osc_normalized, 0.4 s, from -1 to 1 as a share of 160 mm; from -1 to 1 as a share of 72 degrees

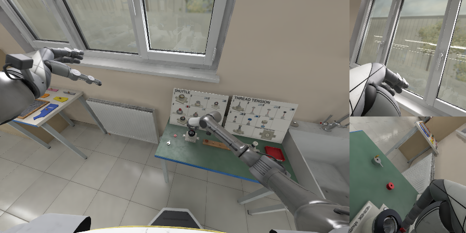R 682 -95 853, 27 -3 -96, 23 97 3, 4, tips 16 33 135, 17 59 136, 7 48 71, -11 46 63. L 496 306 1394, 77 -44 -47, -63 -66 -41, 104, tips 9 10 133, 25 -112 135, 6 -113 135, -11 -113 131. Base. Camera 135 6 1556, 69 4 -72, 5 -100 0

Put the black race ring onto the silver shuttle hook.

[0.001, -0.001, -0.034, 0.000, 0.000, 0.000, 1.00, 0.000, 0.000, 0.000, 0.000, 0.000, 0.000, 0.000, 0.000, 0.000, 0.000, 0.000, 0.000, 0.000, 0.000, 0.000, 0.000, 0.000, 0.000, -1.00, 0.000, 0.000, 0.000, 0.000, 0.000, 0.000, 0.000, 0.000, 0.000, 0.000, 0.000, 0.000, 0.000, 0.000, 0.000]
